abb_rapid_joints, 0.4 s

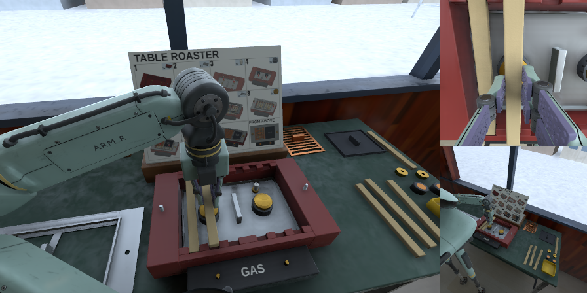R joints -67 105 59 136 -123 -99 104, 502 -30 102, 0 0 -100, 0 -100 0, 19. Torso joints 541. Base. Camera 239 -14 479, 75 -13 -65, -17 -99 0
MoveAbsJ [-67.1,104.9,58.6,135.9,-123.2,-99.3,104.0], vmax, fine, tool0;
g_MoveTo 19.2;
Set_torso [540.7];
Set_base [0.0,0.0,0.0];

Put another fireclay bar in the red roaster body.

MoveAbsJ [-67.2,104.4,59.7,136.6,-122.2,-98.7,103.1], vmax, fine, tool0;
g_MoveTo 8.4;
